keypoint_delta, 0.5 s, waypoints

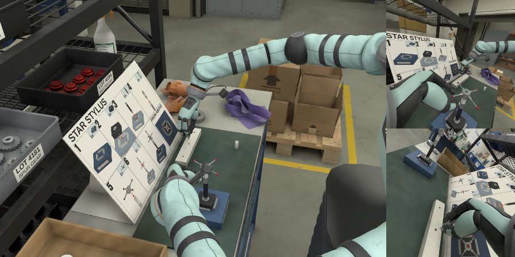R -27 711 950, 0 100 0, -66 0 -76, 4, tips 13 31 104, 20 47 106, 5 47 105. L -3 617 655, 59 58 57, 70 0 -72, 7, tips 12 -25 105, 13 -53 106, 5 -37 62. Base. Camera 1649, -1 59 81, 100 2 0

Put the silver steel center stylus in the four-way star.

R527393361492500493504499495t500513495i499493498m500493497 L500500500503500497497500503t500500500i500500500m500500500 B500500500
